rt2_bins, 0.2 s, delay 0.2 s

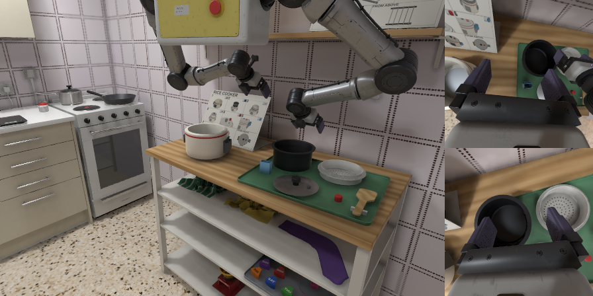R 371 -243 1056, 69 -18 -70, -26 -97 0, 94. L 327 -21 1186, 68 -18 -71, -26 -97 0, 94. Base. Camera -775 -462 1372, 82 45 -35, 48 -88 0

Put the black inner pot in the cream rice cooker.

0 128 128 128 128 128 128 0 128 128 128 128 128 128 0 126 120 133
